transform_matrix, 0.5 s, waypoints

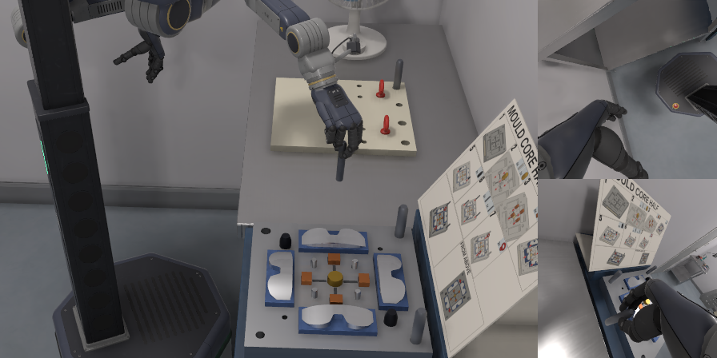R 383 -442 195, -1 -1 -100, 22 -98 0, 7, tips 16 35 124, 24 58 125, 6 57 125, -10 43 56, -22 42 51. L 116 258 63, -67 14 -73, -75 -9 66, 96, tips 15 12 123, 21 -106 124, 4 -106 125, -13 -107 122, -28 -104 102. Base. Camera -244 -1524 1087, 31 72 -62, 92 -39 1
right matrix: 0.975 0.221 -0.010 0.383 0.221 -0.975 -0.006 -0.442 -0.011 0.003 -1.000 0.195; gripper: 0.007; thumb: 0.016 0.035 0.124; index: 0.024 0.058 0.125; middle: 0.006 0.057 0.125; ring: -0.010 0.043 0.056; little: -0.022 0.042 0.051
left matrix: -0.023 -0.745 -0.666 0.116 -0.986 -0.091 0.137 0.258 -0.163 0.660 -0.733 0.063; gripper: 0.096; thumb: 0.015 0.012 0.123; index: 0.021 -0.106 0.124; middle: 0.004 -0.106 0.125; ring: -0.013 -0.107 0.122; little: -0.028 -0.104 0.102
base: 0.000 0.000 0.000

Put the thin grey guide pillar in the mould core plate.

right matrix: 0.939 -0.343 -0.016 0.240 -0.343 -0.939 -0.016 -0.577 -0.010 0.021 -1.000 0.198; gripper: 0.000; thumb: 0.017 0.047 0.120; index: 0.022 0.051 0.123; middle: 0.006 0.050 0.122
left matrix: -0.023 -0.746 -0.666 0.116 -0.986 -0.092 0.137 0.257 -0.163 0.660 -0.733 0.063
